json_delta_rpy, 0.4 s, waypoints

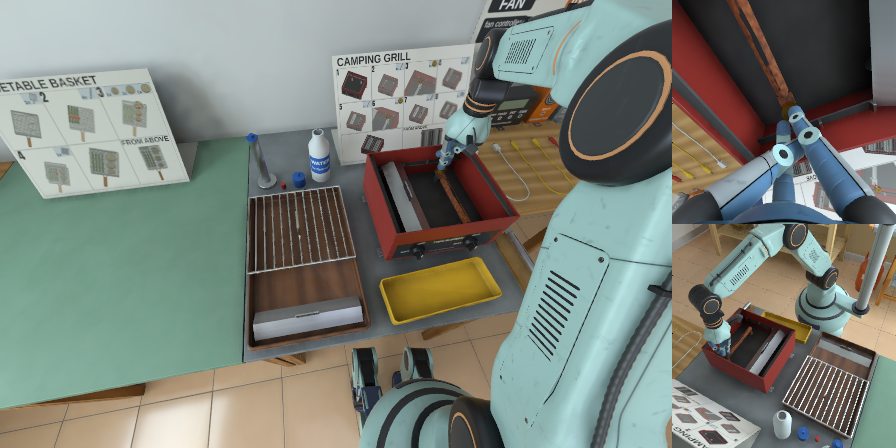R 525 -87 125, 0 0 -100, 71 71 0, 28, tips 0 34 130, 9 10 155, -16 8 156. Base. Head 0 57. Camera 47 210 576, 54 0 -84, 0 -100 0

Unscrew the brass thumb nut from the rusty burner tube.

{"arm": {"position": {"x": 2.1, "y": -1.6, "z": -10.0}, "rotation": {"roll": 0.0, "pitch": -0.2, "yaw": 17.1}, "grip": 0.20, "thumb": {"thumb_x": 0.0, "thumb_y": 0.1, "thumb_z": 0.0}, "index": {"index_x": 3.7, "index_y": 2.4, "index_z": 0.8}, "middle": {"middle_x": 1.0, "middle_y": 0.0, "middle_z": 0.0}}}
